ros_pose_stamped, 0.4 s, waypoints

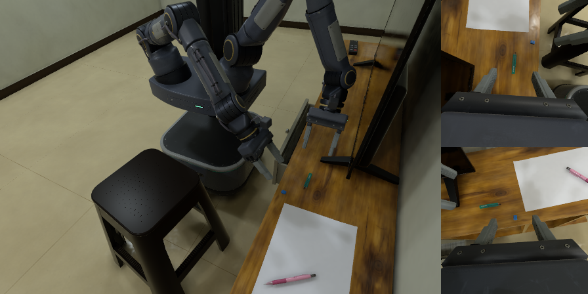R 361 440 102, 7 67 -74, 99 -10 0, 69. L 236 540 110, 56 -1 -83, -1 -100 1, 70. Camera 888 581 699, -62 -38 -69, -47 88 -7
right_pose: {position: {x: 0.3606, y: 0.4405, z: 0.1018}, orientation: {x: -0.692, y: -0.626, z: -0.267, w: 0.240}}
right_gripper: {position: 0.0694}
left_pose: {position: {x: 0.2362, y: 0.5400, z: 0.1097}, orientation: {x: 0.957, y: -0.002, z: 0.292, w: 0.004}}
left_gripper: {position: 0.0695}

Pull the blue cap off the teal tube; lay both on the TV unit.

finished: true
